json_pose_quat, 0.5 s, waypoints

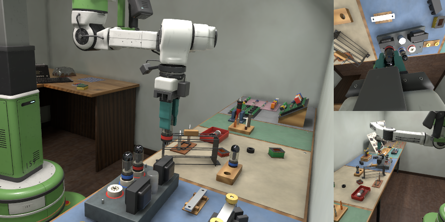R 782 -390 225, -1 0 -100, -20 -98 0, 28. Base. Camera 939 -1058 452, -23 93 -27, 96 25 7
{"arm": {"position": [0.782, -0.390, 0.225], "rotation": [0.001, -0.995, 0.098, 0.003], "gripper": 0.028}, "base": [0.000, 0.000, 0.000]}

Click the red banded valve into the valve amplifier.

{"arm": {"position": [0.683, -0.485, 0.190], "rotation": [0.002, -0.996, 0.086, 0.001], "gripper": 0.001}}
